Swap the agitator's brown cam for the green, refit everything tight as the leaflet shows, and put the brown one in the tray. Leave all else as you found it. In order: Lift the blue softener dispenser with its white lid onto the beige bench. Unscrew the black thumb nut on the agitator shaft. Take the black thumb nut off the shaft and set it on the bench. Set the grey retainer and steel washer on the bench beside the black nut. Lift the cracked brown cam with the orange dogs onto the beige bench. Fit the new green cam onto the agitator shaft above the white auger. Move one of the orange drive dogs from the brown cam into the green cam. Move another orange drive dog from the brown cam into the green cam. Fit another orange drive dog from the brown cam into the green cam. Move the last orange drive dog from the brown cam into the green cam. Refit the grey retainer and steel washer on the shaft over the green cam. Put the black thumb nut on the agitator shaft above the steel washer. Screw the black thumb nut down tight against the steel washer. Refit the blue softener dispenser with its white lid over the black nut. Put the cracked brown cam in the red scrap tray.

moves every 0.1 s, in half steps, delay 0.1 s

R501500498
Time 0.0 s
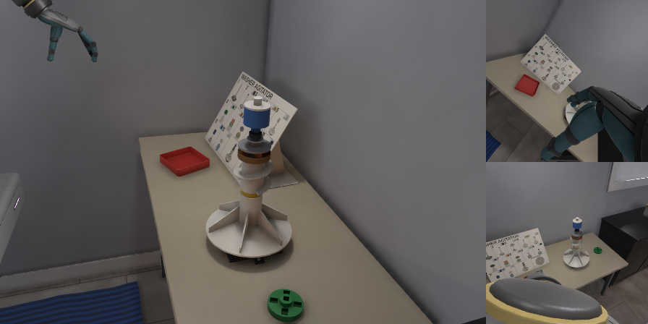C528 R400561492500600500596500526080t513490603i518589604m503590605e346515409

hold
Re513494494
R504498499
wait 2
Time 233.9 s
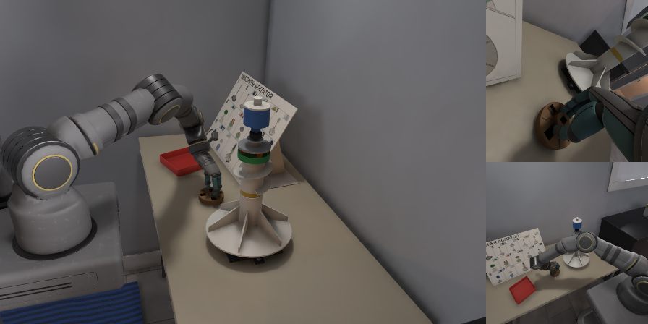C528 R486655497500600500555500416021t513522604i517556606m503556605e459571450

R475448547498472501500
R463464570500448500500t502514496i500490497m500495498
R457478584500428500500t502515496i500489497e469494522
R452484590500416500500t502516496e470494520
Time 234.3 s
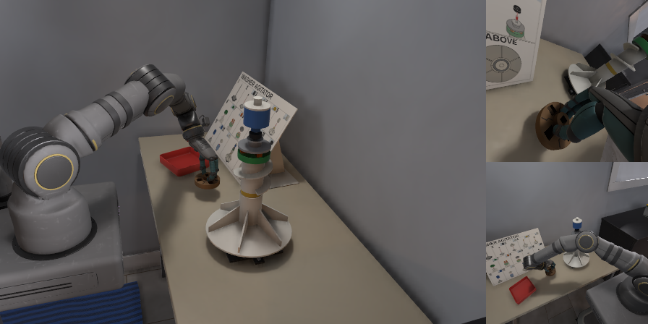C528 R481646506500600500570500429021t513522604i518555605m503556605e455567451

R451486592500410500500e474494516
R450486595500408500500
R450486597502408499500
R450486597502410499500
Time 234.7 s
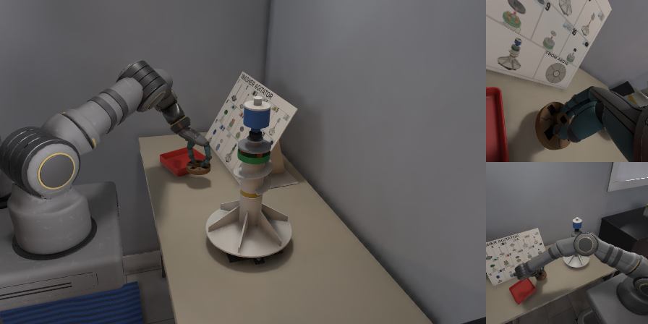C528 R474644520500600499594500467021t513522604i518555606m503556605e450565454

R450486595502410501500
R452486594501410502500
R454488589500414500500
R458492582502424499500
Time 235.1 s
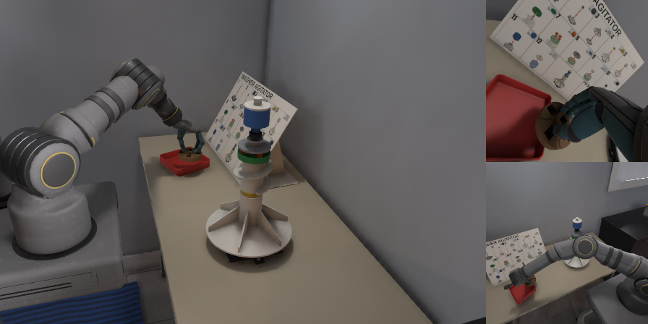C528 R465642536500600499598500520021t513522604i518555606m503556605e447565456

R466502567502444499500
R477520547502468501500e492540515
R487528527
hold
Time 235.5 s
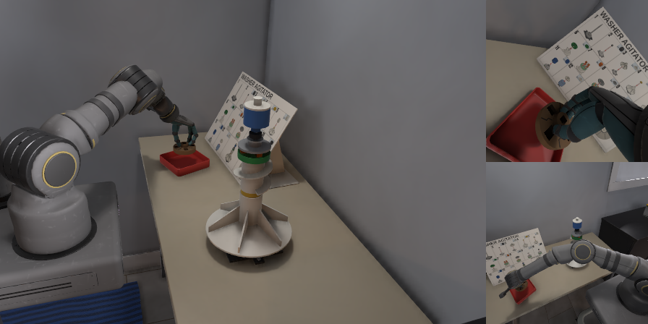C528 R458643549500600499584500554021t513522604i518555606m503556605e444569459

hold
R502500499
hold
hold
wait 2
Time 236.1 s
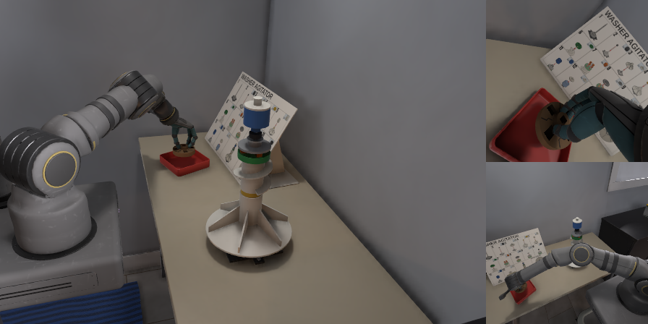C528 R458646550500600500584500555021t513522604i518555606m503556605e444572460

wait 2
R502522499
R502546499
R502562499
R502558499
R501540498
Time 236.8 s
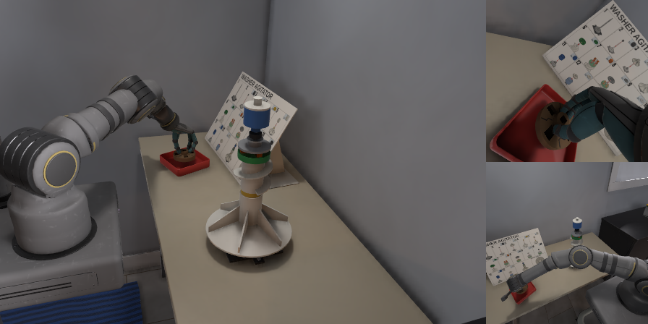C528 R458652551500600500584500555021t513522604i518555606m503556605e443576461

R501522498
hold
hold
hold
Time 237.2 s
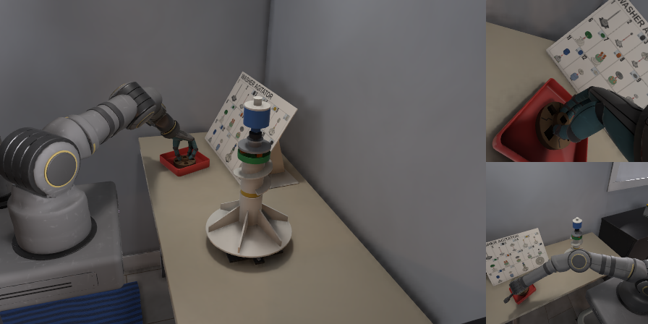C528 R458657551500600500584500555021t513522604i518555606m503556605e442579461

Rt501508498i499494498m500497499
Rt500499500i500499500m500499500
Ri500501500m500501500
Rt500499500i500502500m500502500
Rt500499500i500503500m500503500
R501496498t500498500i500503500m500503500
R501476498t500492500i500511500m500508500
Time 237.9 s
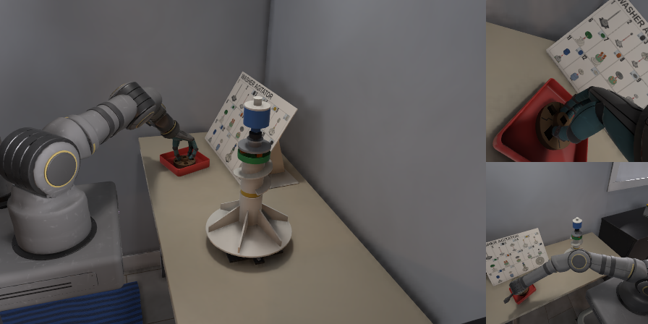C528 R458657551500600500584500555025t513520605i518556605m503557605e442579461

R502452499t500488500i500518499m500513500
R502428499t500484500i500518500m500517500
R501418496t500483500i500516500m500518500
R494412481t500482499i500512500m500518500
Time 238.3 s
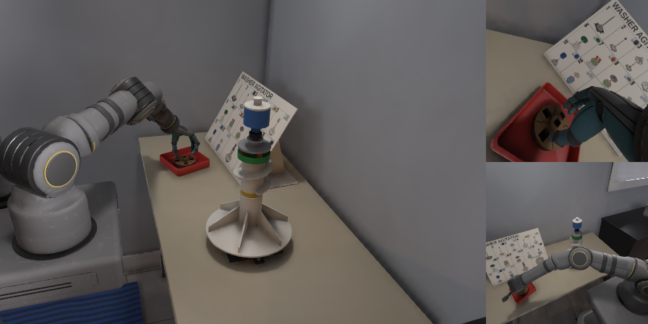C528 R458651551500600500584500555051t513508605i518573605m503571605e443575460

R487410464t500487499i500511499m501513500e524424468
R483410451e526416456
R484412446t500497499e521420454
R485424450m500501500
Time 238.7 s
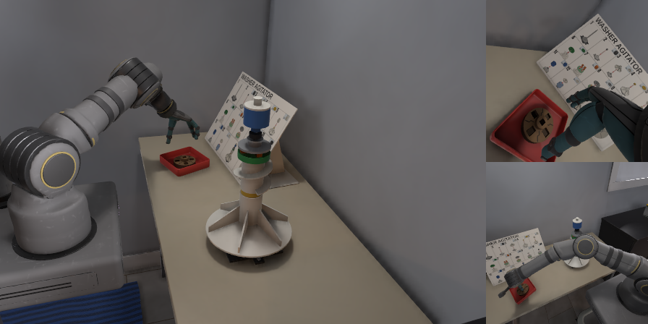C528 R457636546500600500584500555080t513491604i518588604m504589606e446563456

R488438460
R492462475
hold
hold
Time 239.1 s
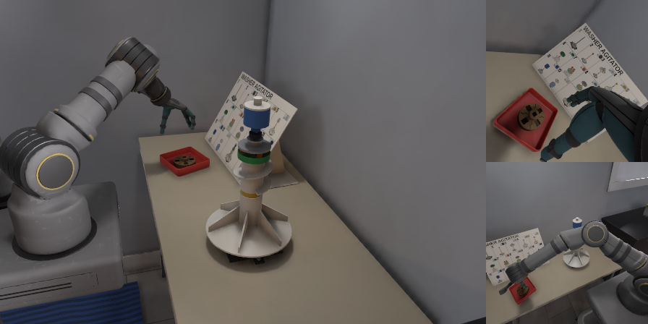C528 R454625539500600500584500555080t513490603i518589604m504589606e448552449

hold
hold
hold
hold
